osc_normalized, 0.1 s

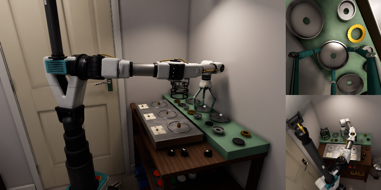R 500 -729 874, 0 0 -100, 46 89 0, 101, tips 0 -56 199, 50 29 199, -50 29 199. Base. Camera -637 -699 1335, 89 34 -32, 34 -94 -3

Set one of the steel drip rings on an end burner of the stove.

[-0.001, 0.014, 0.080, 0.000, 0.000, 0.000, 0.01, 0.000, 0.008, -0.003, -0.010, -0.008, -0.003, 0.009, -0.005, -0.003, 0.000, 0.000, 0.000]
